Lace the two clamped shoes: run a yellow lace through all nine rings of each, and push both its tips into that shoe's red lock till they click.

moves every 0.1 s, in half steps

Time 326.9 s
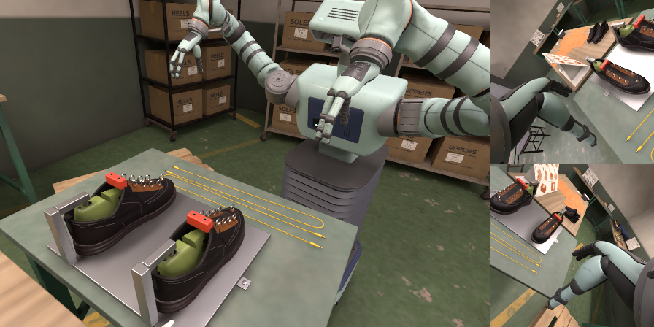C530 R459549468500600500438500422081t513490603i518589604m503590605e491526556 L541546365500600500562500578080t513510603i518411604m503410605e623533367

R503498503 L503498500
Lm500501500
Li498500500m500516499
R503496500 L503496503i496500500m500537488
Li496500500m501546468
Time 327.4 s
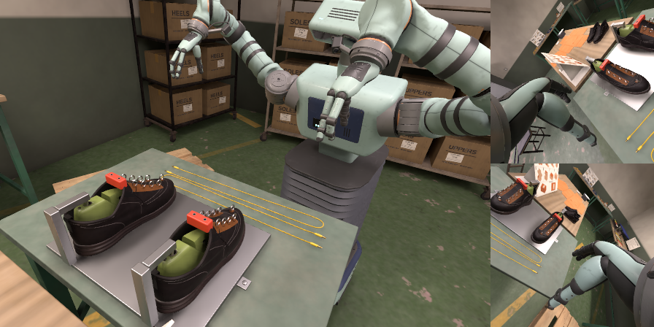C530 R459549468500600500438500422081t513490603i518589604m503590605e491526556 L541546365500600500562500578077t513510603i516411604m503430603e623533367

Li497500500m502534463
hold
hold
Lm500501494
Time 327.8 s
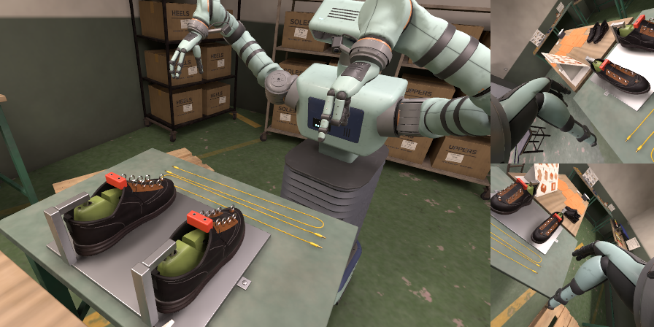C530 R459549468500600500438500422081t513490603i518589604m503590605e491526556 L541546365500600500562500578060t513510603i513411604m505463566e623533367

hold
Rm500499500
Ri498500500m500484499 Lm500500499
Ri496500500m500463488
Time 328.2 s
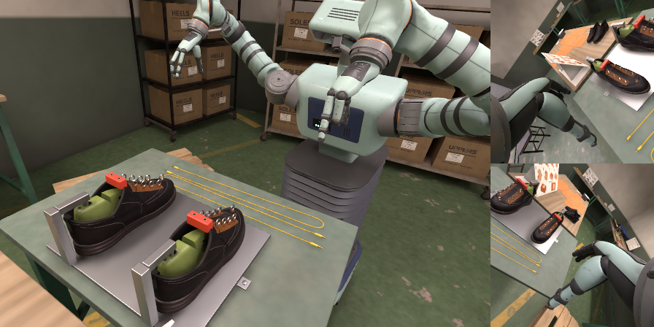C530 R459549468500600500438500422081t513490603i517589604m503579605e491526556 L541546365500600500562500578061t513511603i513411604m505463563e623533367

Ri496500500m501453468
Ri497500500m502466463
hold
hold
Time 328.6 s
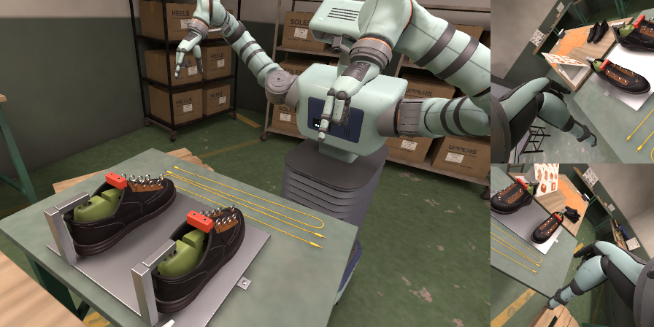C530 R459549468500600500438500422061t513490603i513589604m505537569e491526556 L541546365500600500562500578061t513511603i513411604m505463563e623533367

Rm500499494
hold
R504490504e501492499 L504490501e500492503
R506478505499500501500e509472502 L504476504499500501500e508472510
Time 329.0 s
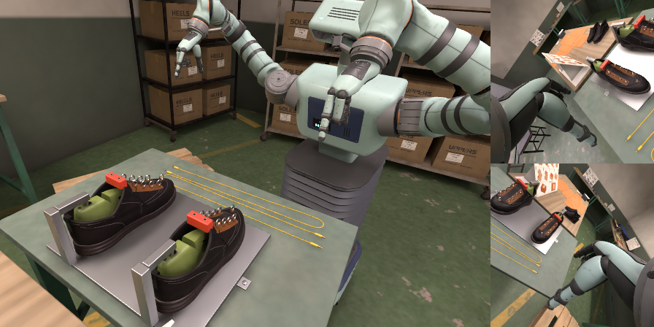C530 R459548468500600500438500422061t513489603i513589604m505536563e491525556 L541545365500600500562500578061t513511603i513411604m505463563e623532367

R506462505e510454504 L506460505e512450516
R506450508499500501500e504446501 L507450507e512440519
R506444505e499446499 L506444505e508440521
R501448501e496450496 L503448500e505446518
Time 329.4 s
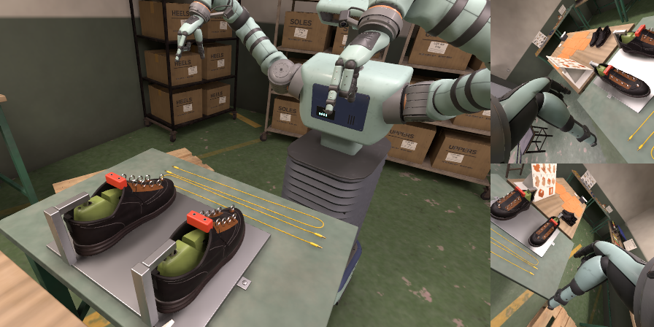C530 R460538469499600499438499422061t513489603i513589604m505536563e494513557 L542534366499600499562501578061t513511603i513411604m505463563e626519372

R500458500e494456497 L501458499e504454514
R501462499e494458500 L501462499e504458514
R503460500e497456500 L501460499499500501500e504456514
R503460503e500454500 L501462501e502458513
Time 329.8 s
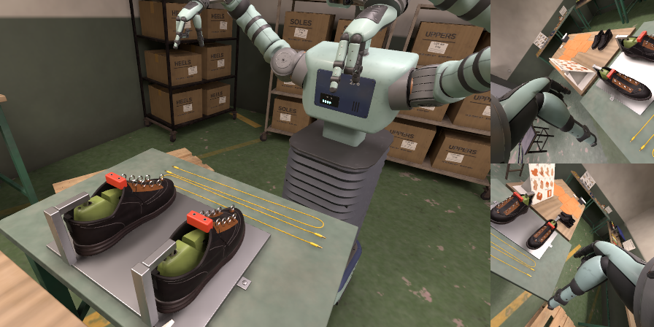C530 R460528469500600500438499422061t513489603i513589604m505536563e494503557 L542524365499600499562501578061t513511603i513411604m505463563e627508375

R503462503e503450500 L503462503e501460511
R501460501e508444497 L503460500e499458513
R500460500e510442495 L501462499e499460513
R501462499500500500500e511440494 L500464497500500500500e498460511
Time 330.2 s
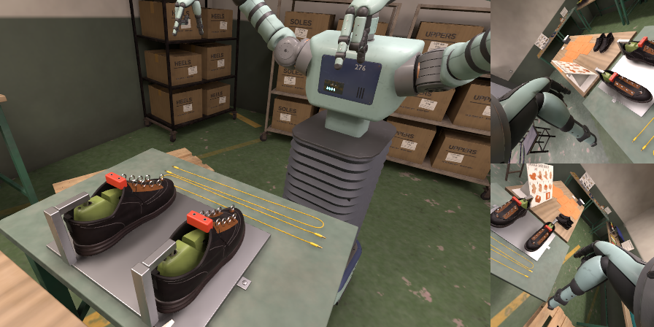C530 R459519469500600500438499422061t513489603i513589604m505536563e496491557 L542516365499600499562501578061t513511603i513411604m505463563e628498378

R501466499e511440494 L500468497501500499500e499462510
R501478499500500500500e508448494 L501480499e499470507
R501492499e504472493 L501494499e500488503
R501500499500500500500 L501500499
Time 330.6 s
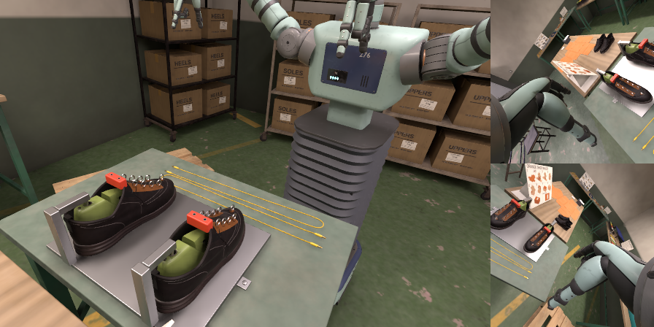C530 R459517468500600500438500422061t513489603i513589604m505536563e498481556 L542513365500600500562500578061t513511603i513411604m505463563e628491380

hold
hold
hold
hold
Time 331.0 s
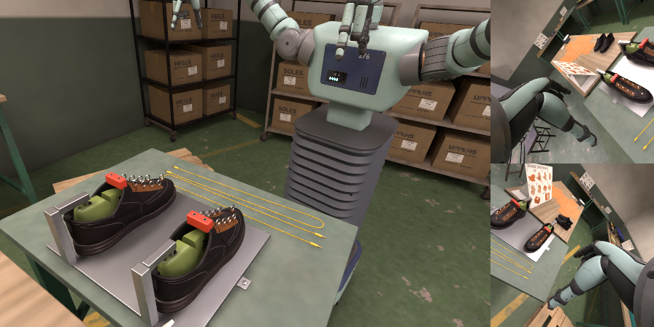C530 R459517468500600500438500422061t513489603i513589604m505536563e498481556 L541514365500600500562500578061t513511603i513411604m505463563e628492380

R503496508500502500500
R498504514498506496500
R494516519497510492500
R493530523495514488500e479538521
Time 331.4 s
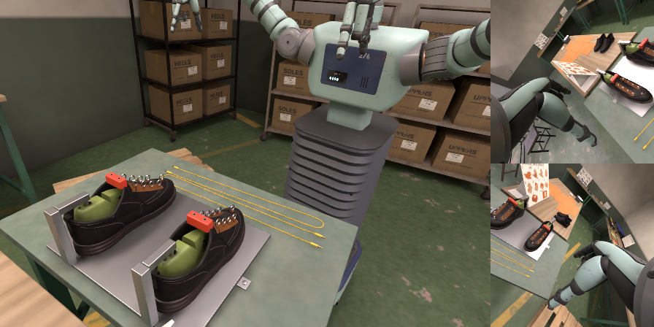C530 R458520471505600498433502425061t513489603i513589604m505536563e497483558 L541513365500600500562500578061t513511603i513411604m505463563e628492380

R496542523495516485500e467556522
R502554513496516483500e461566514
R514564496497514482500e453572501
R530570473499510480500e445578483
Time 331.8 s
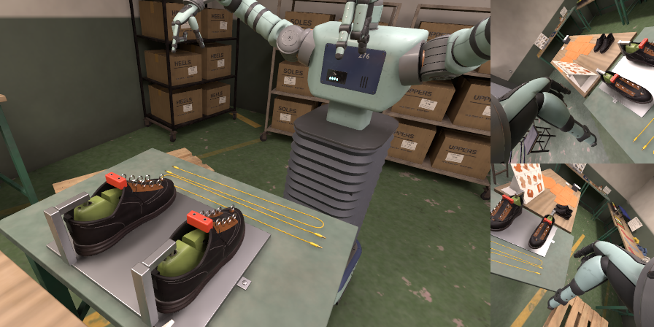C530 R459533471518598494426509433061t513489603i513589604m505536563e488497561 L541513365500600500562500578061t513511603i513411604m505463563e628492380

R548568449500504484500e441576461
R567562428504498490500e439568436
R581550417505494497500e444552416
R593534414504490504500e453534402
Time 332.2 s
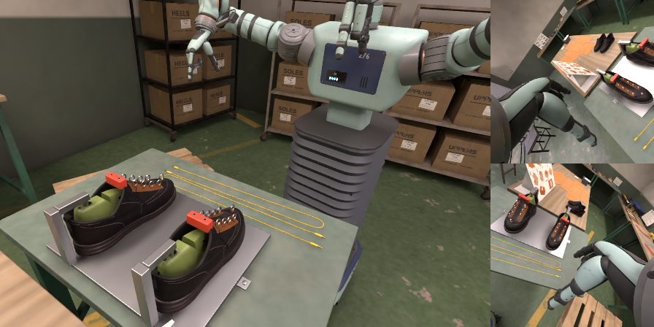C530 R474547455524597497428516432061t513489603i513589604m505536563e476511549 L541513365500600500562500578061t513511603i513411604m505463563e628492380

R597520418503486511500e465514394
R593510428503484518500e477498397
R587502441500486521500e487486403
R575498454498488520500e498478415 Le499496501
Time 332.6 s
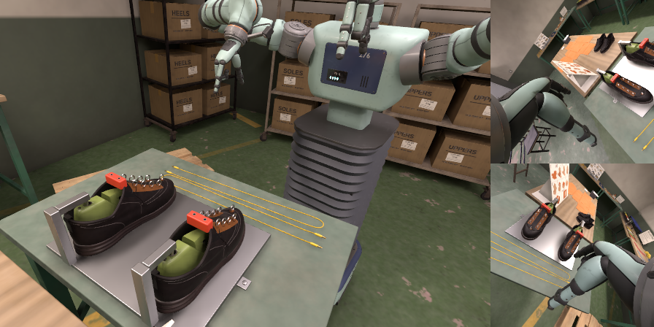C530 R491550441512599501434509426061t513489603i513589604m505536563e470511526 L541513364500600500562500578061t513511603i513411604m505463563e628491380

R560496468498490520500e503476430
R541496481498492514500e506482451
R523494489498496509500
R510498498
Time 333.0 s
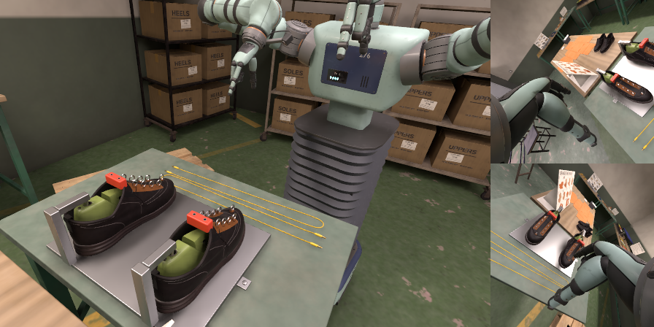C530 R500550435500600501437501422061t513489603i513589604m505536563e471507515 L542513364500600500562500578061t513511603i513411604m505463563e628491380

R504496501
hold
hold
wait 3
R503494503
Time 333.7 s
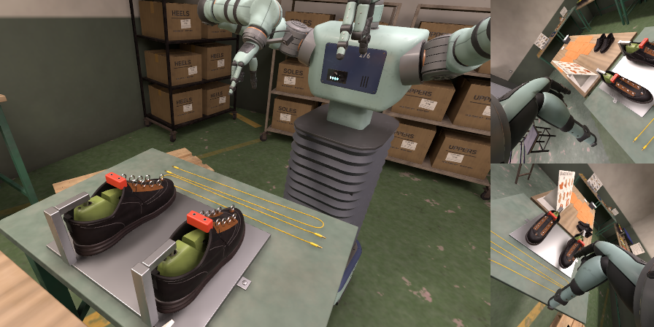C530 R501550435500600500438500422061t513489603i513589604m505536563e471507515 L542513365500600500562500578061t513511603i513411604m505463563e628491380

hold
hold
hold
L509518511t500496501i500504501
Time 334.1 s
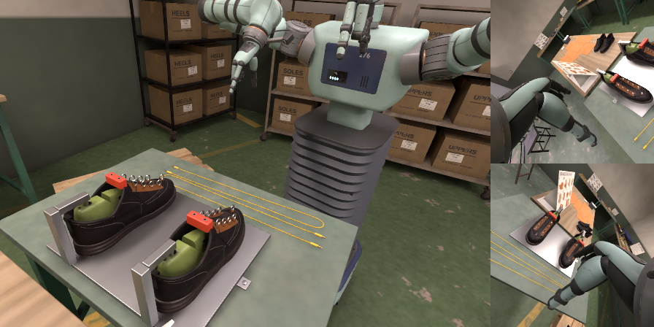C530 R501549435500600500438500422061t513489603i513589604m505536563e471506515 L542514365500600500562500578060t513510603i513411604m505463563e628491380

L515544522t500492501i500509500
R503496503 L523566531t500489496i500513493
L526576537t500487490i500514487
L523564531503500500500t500488487i500510488
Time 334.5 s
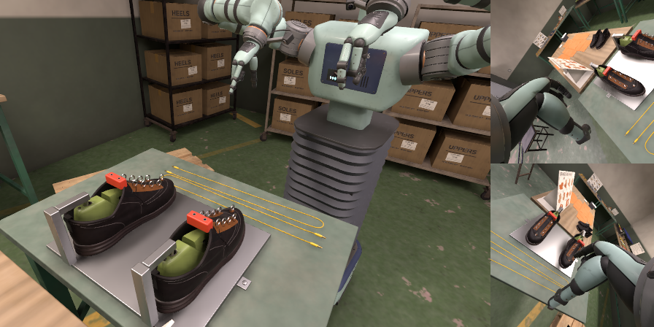C530 R501549436500600500438500422061t513489603i513589604m505536563e471506515 L546529371500600500562500578036t513495598i513429595m505463563e634495378

L515544522t500490490i500509493
L508520512t501489495i501510498
L503504505t501490498i501511500
Lt501489499i501512500
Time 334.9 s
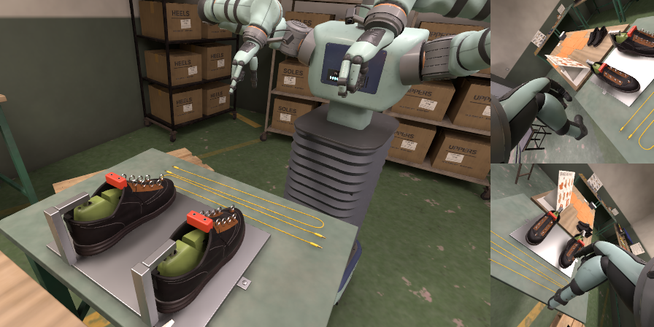C530 R501549436500600500438500422061t513489603i513589604m505536563e471506515 L547534374500600501562500578017t514483591i514442592m505463563e636497377

Lt501491499i501505500
Li501504500
Lt500496500
L501494501t500501499i501507498m500500499
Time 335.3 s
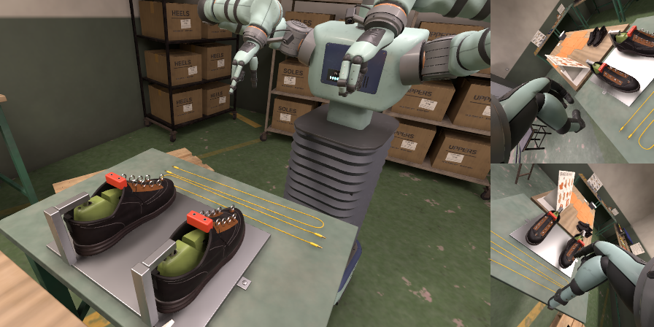C530 R501549436500600500438500422061t513489603i513589604m505536563e471506515 L547533374500600501562499578007t515475590i515447592m505463562e636497377

L503494503t500502500i500501500m500500499
Lt500500499i500502499
Lt501490497i501508496m500500499
L501496501t500497501i499499501m500500501
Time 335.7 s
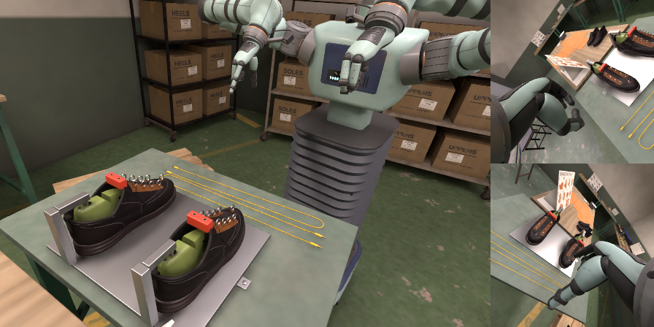C530 R501549436500600500438500422061t513489603i513589604m505536563e471506515 L548533374500600501562499578003t515473589i515451590m505464561e636497377

Lt500500501
B501498501
B506491504
Li500499500 B513481507
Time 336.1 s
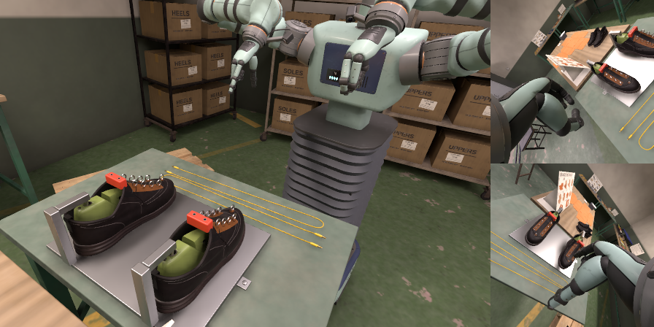C530 R500548435500600500438500421061t513489603i513589604m505536563e469506514 L547533373499600501562500579005t515473590i515448592m505463563e634497377

B520471511
B526462515
B531455518
B534451520
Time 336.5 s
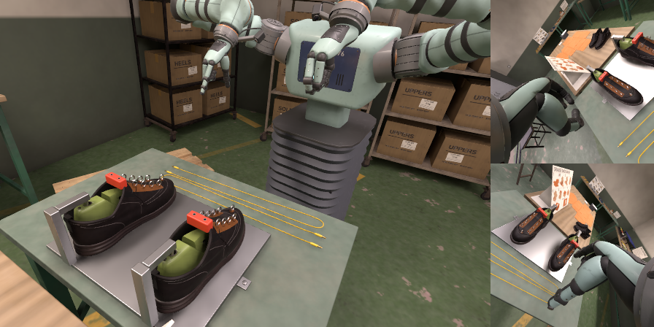C530 R483549432500600500441501419061t513489603i513589604m505536563e449507510 L532533372500600501558499581005t515473590i515448592m505463563e620497380

B536450520
L507496501 B535450520
B533453519
B530458517
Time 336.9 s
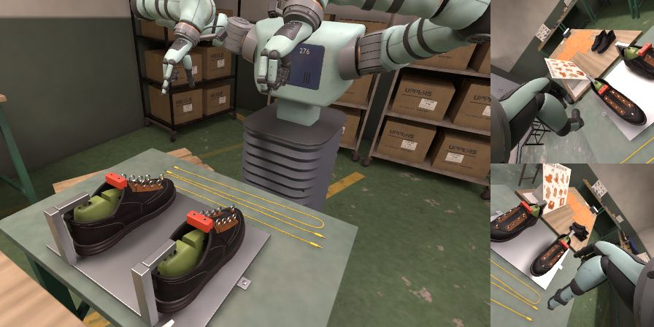C530 R460549426500600500447501415061t513489603i513589604m505536563e422506502 L513533370500600501553499585005t515473590i515448592m505463563e601497383

B525465514
B518473511
B512482507
hold
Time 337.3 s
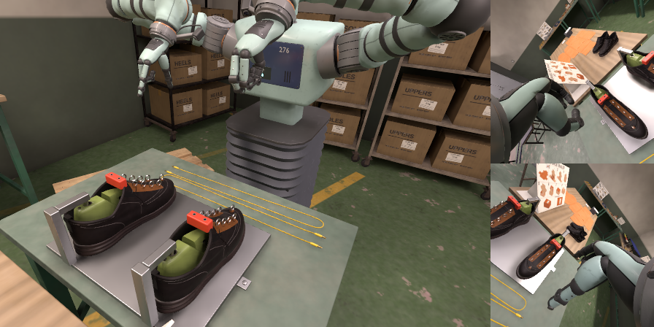C530 R446549422501600500450501414061t513489603i513589604m505536563e407506496 L502533367500600501550499587005t515473590i515448592m505463563e590497384

hold
hold
hold
hold
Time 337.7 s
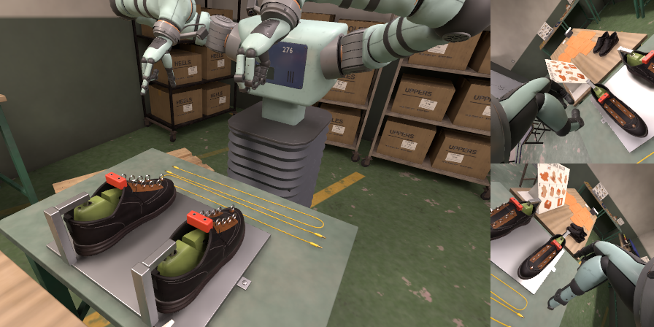C530 R449549422500600500450500414061t513489603i513589604m505536563e407506496 L504533368500600501550500586005t515473590i515448592m505463563e590497384

hold
hold
hold
hold
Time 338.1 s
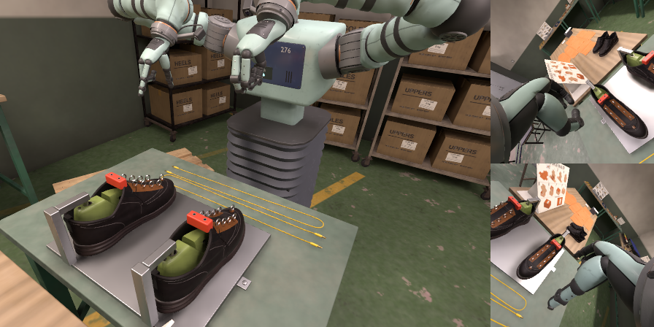C530 R447549422500600500450500414061t513489603i513589604m505536563e407506496 L503533367500600501550499586005t515473590i515448592m505463563e590497383

E502502
E513516
E529536
E540550
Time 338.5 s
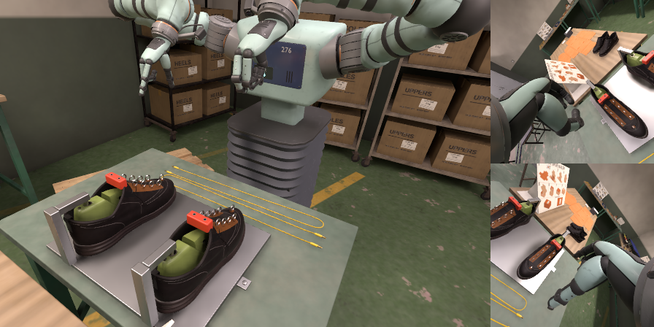C530 R448549422500600500450500414061t513489603i513589604m505536563e407506496 L503533367500600501550499587005t515473590i515448592m505463563e590497383

E536545
hold
hold
hold
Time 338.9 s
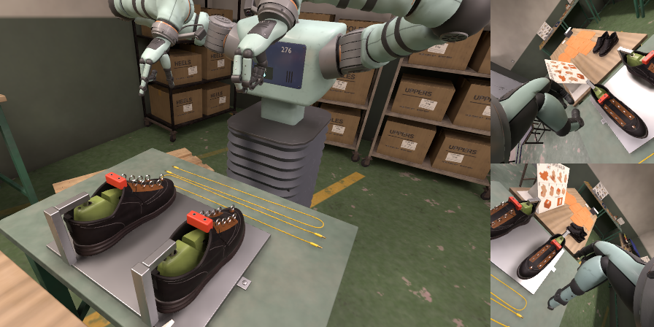C530 R448549422500600500450500414061t513489603i513589604m505536563e407506496 L503533367500600501550499586005t515473590i515448592m505463563e590497383

hold
hold
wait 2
R508504498499500498500t500505501i500495501 L514516501504504502500
R515512494t500509500i500490499 L527538498507510508500
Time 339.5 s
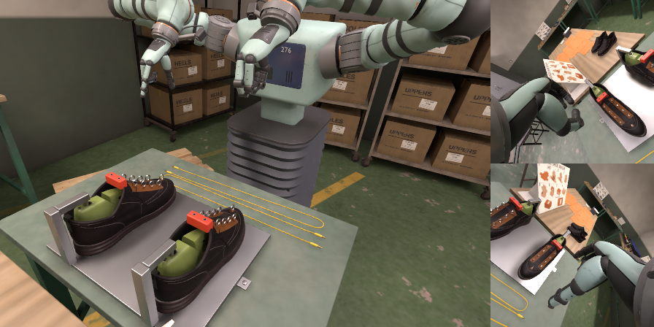C530 R448550422501600500450501414056t513492604i513585605m505536563e407507496 L504536367499600503552499585005t515473590i515448592m505463563e591498383

R522518487498500497500t500511495i500488493 L541558495512514512500
R528524481497500495500t500513489i500487487 L553574495515516514500
R534530478496500493500t500511488i500490489 L557582495516518516500
R536534479496500493500t500511491i500490494 L555582496516520516500
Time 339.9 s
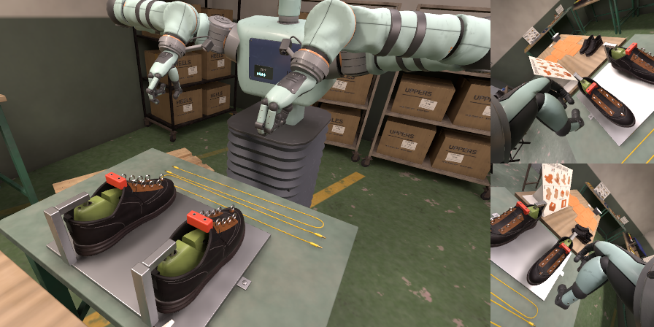C530 R455557417505600498450501414031t513508593i513568593m505536563e408510489 L515553366489598514563496577005t515473590i515448592m505463563e607509385

R536534479495500491500t501511495i501490498 L554582497516520516500
R535534477495500491500t501509498i501490499 L554582497515518514500
R535536477495500491500t501511500i501489500 L553582499513514514500
R536536479495500491500t501508500i501495500 L553582499510508513500
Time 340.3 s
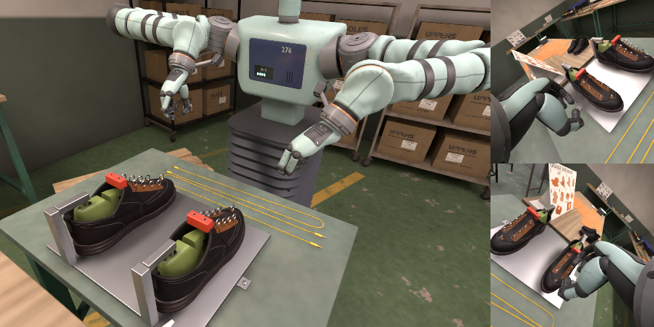C530 R463565411512599495450502414013t514521591i514556592m505536563e410517481 L527572366480594526572496569005t515473590i515448592m505463563e622518390

R536536479496500493500i501495500 L554582501504496507500
R535536477494500494500t500503500i500499500 L551582505498484501500
R534536478495500491500t500500498i501493497m500500499 L551582508497480499500
R534536478495500491500t500497500i500499500 L552580509497480499500
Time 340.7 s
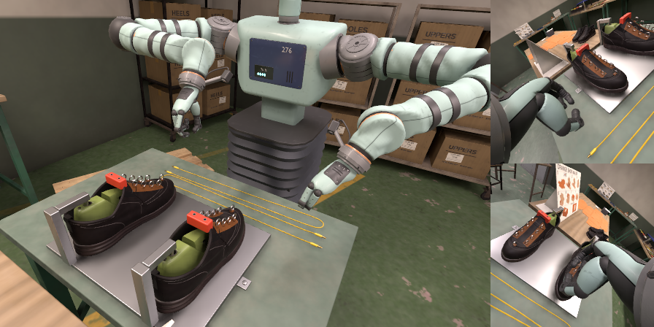C530 R471574406517598492450502414007t514525590i515551590m505536562e413525473 L538591366476594524564497576005t515473590i515448592m505463563e629522396

R536536479495500491500t500501500 L552580509496480498500
R536534479495500491500t501509497i501493497m500500499 L552580509495480499500
R535534477493500492500t500501500i500501500m500500501 L549580509495480499500
R535536477493500492500t500502499i500499499m500500501 L543574507495482499500
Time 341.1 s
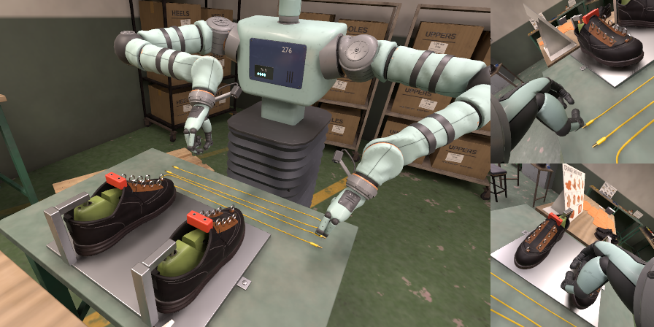C530 R480582400523597488450502414003t515528589i515550590m505536562e418534467 L550610367473595517552499585005t515473590i515448592m505463563e634530400

R534536478496500493500t499498502i499504502 L525556507497488499500
R535536480495500491500t500499501 L504538507
R534534478495500491500 L497518506
R532534479496500493500 L498502504497500499500
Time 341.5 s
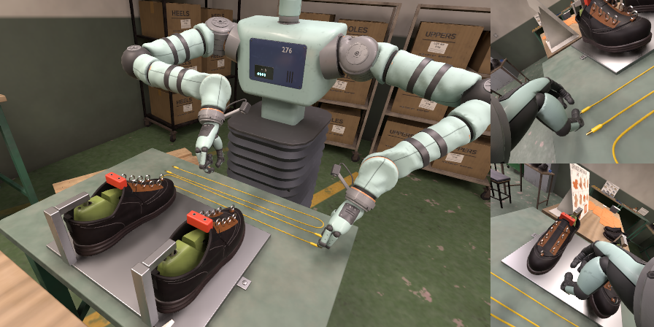C530 R487591394529595486450502414005t515527590i515552592m505536562e424542463 L551617368473595516549500587005t515473590i515448592m505463563e635537402

R526532485497500495500
R520526491
R512518497496500498500
R504512500
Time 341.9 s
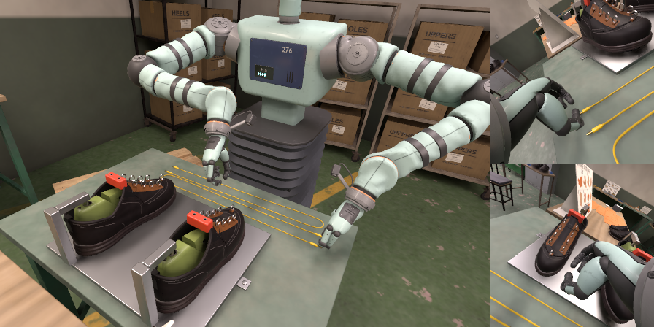C530 R491597392531594484450502414005t515527590i515552592m505536562e428548461 L551617368473595515549500587005t515473590i515448592m505463563e635538402

R501506502
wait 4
R499496503
hold
R498496504 L498496504
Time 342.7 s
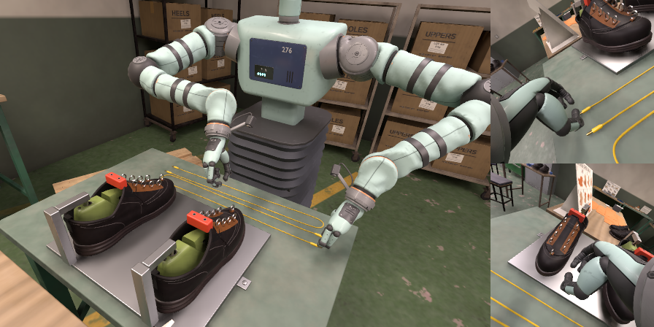C530 R491597392531594484450502414005t515527590i515552592m505536562e428549461 L551617368473595515549500587005t515473590i515448592m505463563e635538402

hold
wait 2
L499498503
Le504516507
Le509530516
